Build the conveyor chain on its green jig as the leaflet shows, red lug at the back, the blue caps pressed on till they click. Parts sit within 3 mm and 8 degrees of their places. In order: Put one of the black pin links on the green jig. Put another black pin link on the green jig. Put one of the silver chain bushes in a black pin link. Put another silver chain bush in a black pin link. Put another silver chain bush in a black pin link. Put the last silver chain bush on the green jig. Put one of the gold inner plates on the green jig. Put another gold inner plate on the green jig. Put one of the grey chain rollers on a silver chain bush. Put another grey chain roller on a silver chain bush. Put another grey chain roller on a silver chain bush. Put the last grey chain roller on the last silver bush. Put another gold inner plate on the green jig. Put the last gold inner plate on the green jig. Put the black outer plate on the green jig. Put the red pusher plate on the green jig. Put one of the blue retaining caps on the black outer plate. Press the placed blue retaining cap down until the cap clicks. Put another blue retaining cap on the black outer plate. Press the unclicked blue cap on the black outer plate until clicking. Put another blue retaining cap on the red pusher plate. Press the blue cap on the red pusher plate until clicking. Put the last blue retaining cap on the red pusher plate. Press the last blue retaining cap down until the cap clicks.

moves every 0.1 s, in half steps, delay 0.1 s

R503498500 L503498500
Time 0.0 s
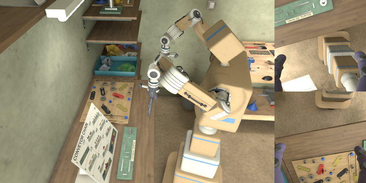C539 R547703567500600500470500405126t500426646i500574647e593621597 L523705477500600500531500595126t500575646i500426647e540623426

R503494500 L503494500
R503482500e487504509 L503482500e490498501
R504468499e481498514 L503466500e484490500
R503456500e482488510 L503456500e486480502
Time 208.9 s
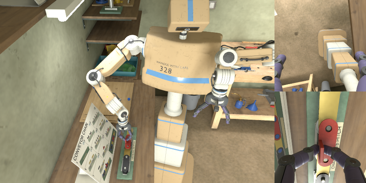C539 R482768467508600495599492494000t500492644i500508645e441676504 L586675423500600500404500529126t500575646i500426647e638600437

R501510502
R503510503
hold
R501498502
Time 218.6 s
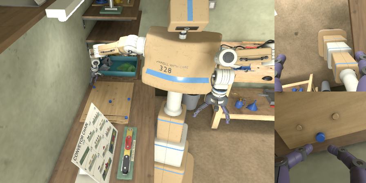C539 R407769620481598508458500409027t500478646i500521646e439668574 L586675423500600500404500529126t500575646i500426647e638600437

R503496500500524500500
R502496499500530500500
R502496499500534500500
R503496500500536500500
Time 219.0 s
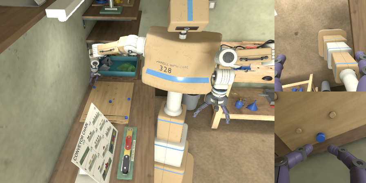C539 R407769620483598512441500419027t500478646i500521646e436666572 L586675423500600500404500529126t500575646i500426647e638600437

R502496499500536500500
R503496500500532500500e493484498
R503496500500526500500
R503496500500518500500
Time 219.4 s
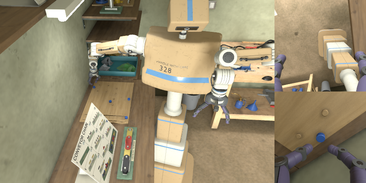C539 R407768620487598516422500437027t500478646i500521646e435663572 L586675423500600500404500529126t500575646i500426647e638600437

R502498499500510500500
hold
hold
hold
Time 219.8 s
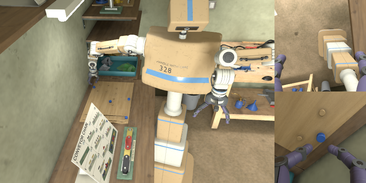C539 R407768620488598517418500442027t500478646i500521646e435663571 L586675423500600500404500529126t500575646i500426647e638600437

hold
R501510504
R500526503
R500536503
R500538503t500506500i500496501
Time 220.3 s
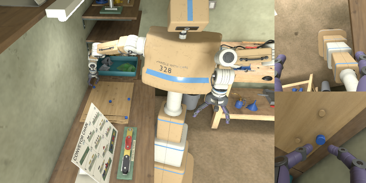C539 R406773620488598517419500442027t500478646i500521646e437666573 L586675423500600500404500529126t500575646i500426647e638600437

R501530502
R503518503i500496500
Rt500503499i500496499
R503502500t500506498i500492497
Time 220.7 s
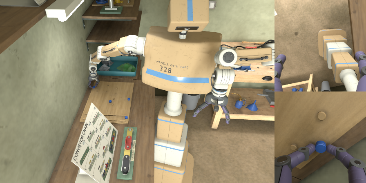C539 R406779620488598517418500442019t500483646i500519647e444674577 L586675423500600500404500529126t500575646i500426647e638600437

Ri500491497
Rt500506498
hold
hold
